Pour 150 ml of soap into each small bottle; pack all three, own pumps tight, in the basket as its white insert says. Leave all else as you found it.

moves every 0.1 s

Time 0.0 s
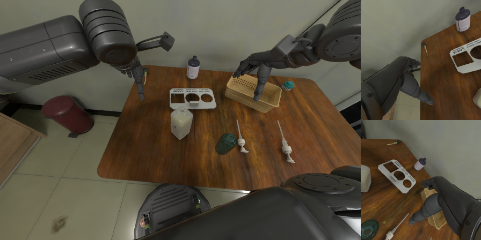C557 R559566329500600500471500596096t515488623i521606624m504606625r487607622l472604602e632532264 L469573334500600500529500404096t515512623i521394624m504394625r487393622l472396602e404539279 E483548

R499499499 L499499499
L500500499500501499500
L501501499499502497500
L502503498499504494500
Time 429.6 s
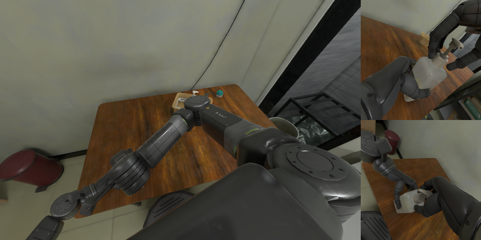C551 R451619286500600500426500567034t514521624i522571626m503569626r488563622l472565609e518581330 L450641286591542504504501400060t515493625i521417626m504417625r488418622l473419609e394605186 E472550

R501499500t501489500i499515498m500513499r500515500l499517500
Rt501485500i499519498m500517499r500519500l499522500
Rt500487500i500514500m500514500r500517500l500518499
Ri500506501r500514500l501510498
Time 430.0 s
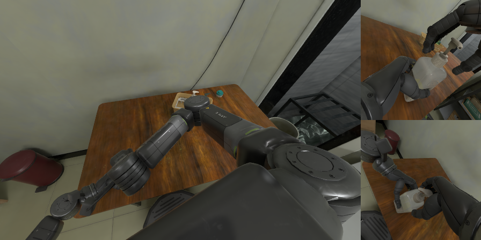C551 R451619285501600500426500567069t515506624i521591625m503588625r488585622l471590609e518581330 L450642286591542504504500400060t515493625i521417626m504417625r488418622l473419609e394605186 E472550

hold
Rt500499500m501501500
hold
R501500501500492500500
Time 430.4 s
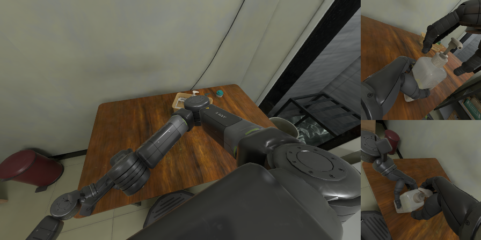C551 R451619285501600500426500567071t515503624i521590626m504589625r488590622l473588609e518581330 L450642286591542504504500400060t515493625i521417626m504417625r488418622l473419609e394605186 E472550

R501500501500477500500
R501500502500463500500
R501499502499453500500e538475520
R501499502499449500500
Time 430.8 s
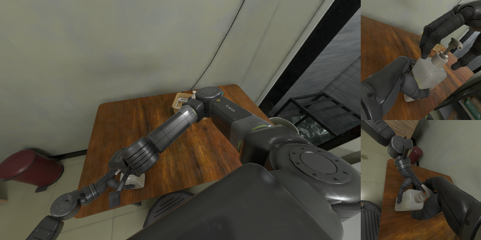C551 R451619286501600501402501520071t515504624i521590626m504589625r488590622l473588609e529575336 L450642286591542504504500400060t515493625i521417626m504417625r488418622l473419609e394605186 E472550

R500498503499448501500
R500499501499451501500e516467511
R500499501499455501500
R500498502499458500500
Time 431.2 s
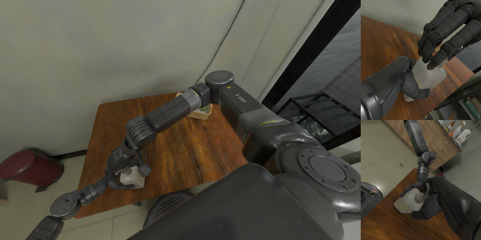C551 R451620286501600501410501456071t515504624i521590626m504589625r488590622l473588609e536562341 L450642286591542504504500400060t515493625i521417626m504417625r488418622l473419609e394605186 E472550

R499498502499459500500
R499498501499459501500
R500500500499458501500e483514494
R500500500499454500500
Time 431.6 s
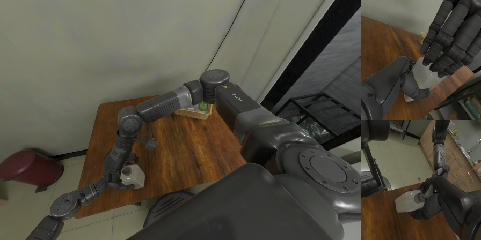C551 R450619286500600500448500414071t515504624i521590626m504589625r488590622l473588609e531561340 L450642286591542504504500400060t515493625i521417626m504417625r488418622l473419609e394605186 E472550

R500499500500449500500t500504500i500497500m500496500r500497500l499499500
R499499500500447500500t500510500i500492500m500491500r500492500l499493500
R499499500500447501500t500512500i500489500m500488500r500489500l499492499
R500499499500447500500t500510500i500489500m500495500r500490500l500494499e455497480
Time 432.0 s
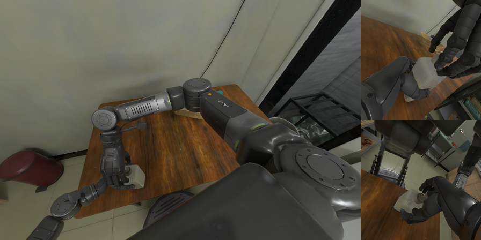C551 R450620286499600500518500402052t515513624i521581626m504580625r488581622l472580610e516566334 L450642286591542504504500400060t515493625i521417626m504417625r488418622l473419609e394606186 E472550

R501499499500448500500t500503500i500495500m500495500r500495499l500500499
R500499500500452500500t500503500i500497500r500497499l500499500
R500500500500462500500t500506499i500496499m500496499r500499500l500499500e470493482
R501499500501476500500t500499500i500499500m500499500l500499500
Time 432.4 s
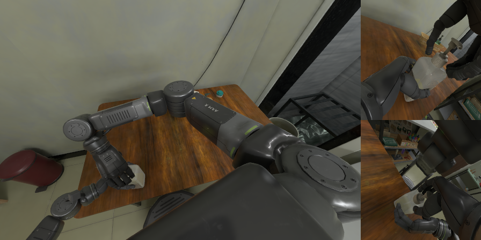C551 R449619286500600499571499430042t515519624i521575625m504576625r488577622l472579609e501564327 L450642286591542504504500400060t515493625i521417626m504417625r488418622l473419609e395606186 E472550

R501499500501488500500t500499500
Rt500498500
R501500501500498500500
hold
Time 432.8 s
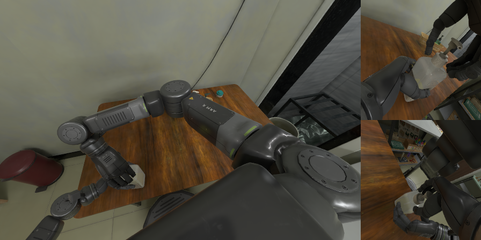C551 R450619286500600500576500435044t515517624i521576626m504576625r488577622l472579609e499562325 L450642286591542504504500400060t515493625i521417626m504417625r488418622l473419609e394605186 E472550

hold
hold
R501499500500497501500t500504500i500495500m500496500r500496500l500496500
R501499500500494501500t500509500i500490500m500490500r500490500l500491500
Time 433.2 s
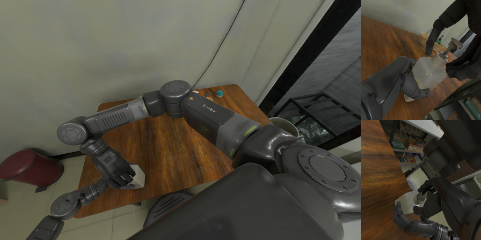C551 R450619286499600500578500437040t515519624i521574626m504574625r488575622l472576609e499562325 L450642286591542504504500400060t515493625i521417626m504417625r488418622l473419609e394605186 E472550

R501499500501495500500t500512500i500487500m500488500r500488500l500488500
R501499501t500510500i500494500m500495500r500494500l500495500
Rt500499501i500499500m500495500r500495500l500495500
Rt502520494i499486496m500495498r500495500l500495500
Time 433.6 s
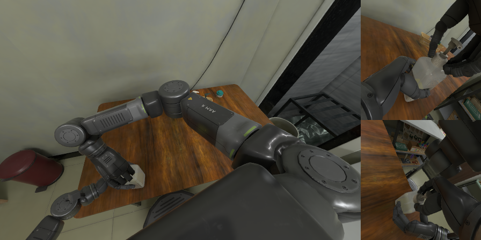C551 R450619286500600500580500439027t515525625i521568626m504566626r488565622l472567609e498562324 L450642286591542504504500400060t515493625i521417626m504417625r488418622l473419609e394605186 E472550

Rt505540481i499473490m500488495
R501499500500502500500t507547474i499470487m500487494
R501499500500516501500t505538481i499474489m500489495
R501499501500532501500t504531486i498477491m501490495e522504515
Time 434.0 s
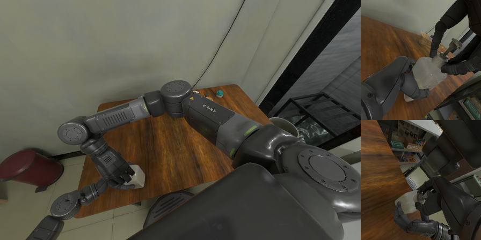C551 R450619286499600501570501429022t515530623i521568626m503566625r488561622l472563609e499563325 L450642286591542504504501400060t514493625i521417626m504417625r488418622l473419609e395605186 E472550

R502499502500545501500t504528489i498478492m501490496
R502499502500552500500t504527489m501491496e540505523
R502499501500555500500t504529488m501490496
R502499501500556500500t504531487i499477492e547500521
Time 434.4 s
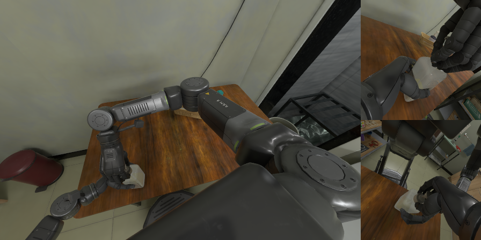C551 R450619286501600501507501400023t515529623i521567626m504566625r488561622l472563609e514565334 L450641286591542504504500400060t514493625i521417626m504417625r488418622l473419609e394605186 E472550

R502499501500556501500t504530488
R503499501500555501500
R503499500500551501500e536486512
R502500500500546501500
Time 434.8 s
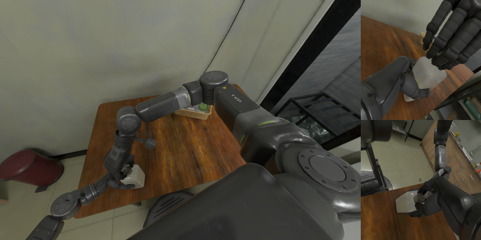C551 R450619286501600500439501421023t513529623i521567626m504566625r488561622l472563609e531562340 L450642286591542504504500400060t515492625i521417626m504417625r488418622l473419609e394605186 E472550

R501499500500533501500t505529488i499478492
hold
R501499501501501500500t509528489
R501499501501491500500
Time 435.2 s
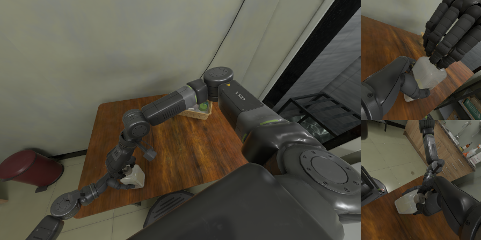C551 R450619286500600500425500434023t511529623i522567626m504567625r488561622l472563609e534559341 L450642286591542504504500400060t515492625i521417626m504417625r488418622l473419609e394605186 E472550

R501499501501488500500t511529488
R501499501500490500500
R501499501500494500500
Rt507531487i498477492
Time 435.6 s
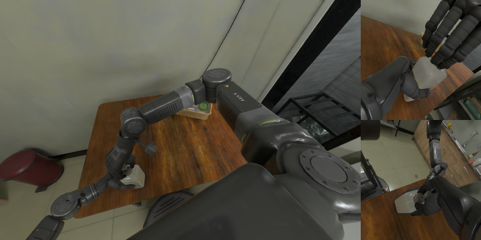C551 R450619286500600500434500425023t515529624i522567626m504566625r488561622l472563609e533560340 L450642286591542504504500400060t515492625i521417626m504417625r488418622l473419609e394605186 E472550

R501499500
hold
hold
Rt505523492i500483495m500493498
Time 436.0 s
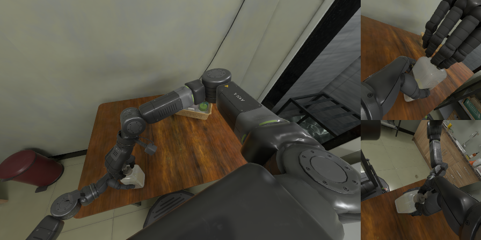C551 R450619286500600500434500425023t514529624i520567626m504566625r488561622l472563609e533560340 L450642286591542504504500400060t515492625i521417626m504417625r488418622l473419609e394605186 E472550

Rt502507498i500495499m500498499
Rt500499500i500501500m500501500r500501500l500501500
Rt500499500i499501500m500501500r500502500l500502500
Rt500498500i499502500m500502500r500503500l500503500
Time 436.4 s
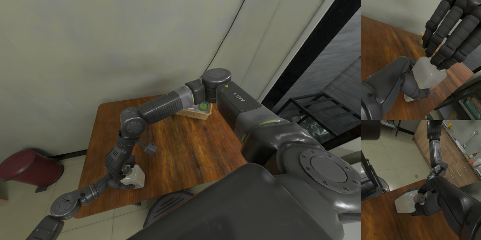C551 R450619286500600500434500425028t514527624i521570626m504568625r488563622l472564609e533560340 L450642286591542504504500400060t515492625i521417626m504417625r488418622l473419609e394605186 E472550

Rt501498500m500502500r500503500l500503500
Rt501493500i500505500m500506500r500508500l500508500
Rt501491500i500509499m500510499r500513500l500513500
Ri501507499m500508500
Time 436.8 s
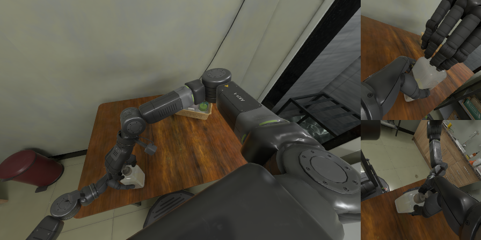C551 R450619286500600501434500425042t515519624i521577626m504576625r488573622l472575610e533560340 L450642286591542504504500400060t515493625i521417626m504417625r488418622l473419609e394605186 E472550

Ri500502499m500502500
hold
R501499501t500500501i500498500
R501499502500497500500
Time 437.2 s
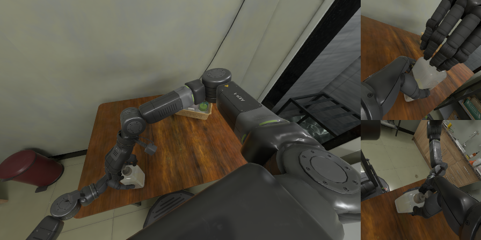C551 R450619287500600501434501425045t515517624i521577625m504576625r488577622l472579609e533560340 L450642286591542504504501400060t514493625i521417626m504417625r488418622l473419609e394605186 E472550

R501499502500485500500
R500499501500472500500
R499499500499462500500e474508492
R499499500500457500500
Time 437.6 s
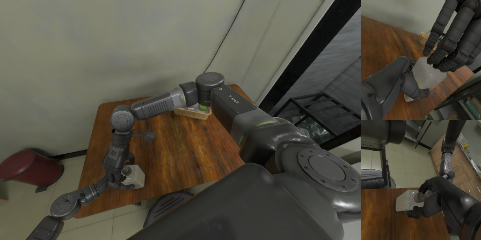C551 R450619287500600500469500405044t515517625i521576625m504576625r488577622l472579609e527563339 L450642286591542504504500400060t514493625i521417626m504417625r488418622l473419609e394605186 E472550

R500499500500456500500
R501500500500461500500
R501499500500476500500
R501499500500490500500
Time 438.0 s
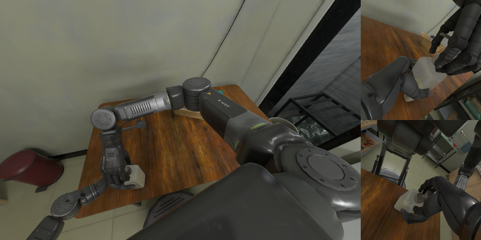C551 R450619287500600500513500401044t515517625i521576625m504576625r488577622l472579609e516565334 L450642286591542504504501400060t514493625i521417626m504417625r488418622l473419609e395606186 E472550

hold
hold
R500500500t500504500i500497500m500497500r500496500l500497500
R500500500500503500500t500509500i500492500m500491500r500491500l500492500e501497501
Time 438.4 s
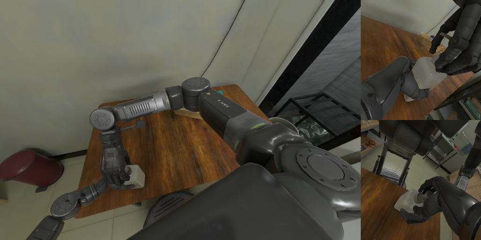C551 R450619287500600500513500401041t515519625i521575625m504575625r488575622l472577609e515565334 L450642286591542504504500400060t514493625i521417626m504417625r488418622l473419609e394606186 E472550

R501500500500515500500t500512500i500489500m500488500r500487500l500488500e512497506 Lt502470495m501509499r500505499
R502500501500529500500t500507499m500493500r500495500l500493500
R502500502500540501500t501513497i500495499m500499499r500498500
R502500502500546501500t504533485i499485494m500494496e536491513
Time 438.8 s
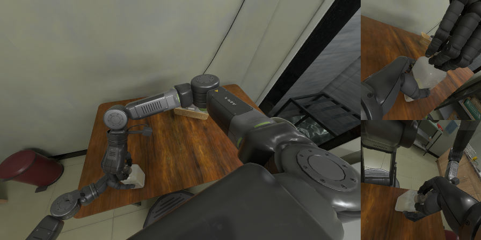C551 R450620287500600500472500404025t513528624i522568625m504569625r488567622l472568609e523564337 L450642286591542504504500400060t515492624i521417626m505417626r488418622l473419609e394605186 E472550

R502499501500548500500t509550470i499474489m501486493
R501499500500543500500t511549468i498471487m501483492
R500498499500527501500t514548469i497468486m501477491r500498500l501499500
Ri492468486m500475491r500496500l501496500
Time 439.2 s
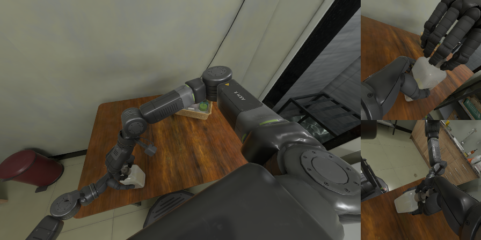C551 R450620287500600500431500427018t509535621i531565624m505571625r488566622l472568609e533559341 L450641286591542504504501400060t515492624i521417626m505417626r488418622l473419609e394605186 E472550

R501498500500497500500t516545470m500475490r500496500
R501498501500490500500t519544472i493470487m501476491l500497500
R500499501500489500500t519541476i494473489m502478491
R500499501500491500500t517537480i495475490m502480492
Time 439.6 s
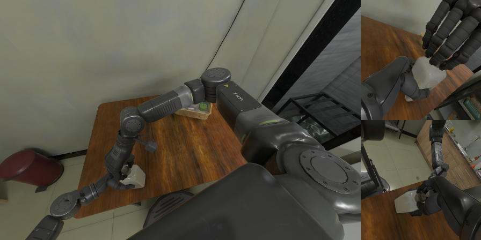C551 R450620287500600500439500421019t512533623i528566625m502569626r488563622l473564609e532560340 L450641286591542504504501400060t515492624i521417626m505417626r488418622l473419609e394605186 E472550

Rt514533484i494477491m502482493
Rt511530487i491479492m502485494
R501499500501500500500t512527489i494480493m502486495
Rt511526489i496482494m502487495
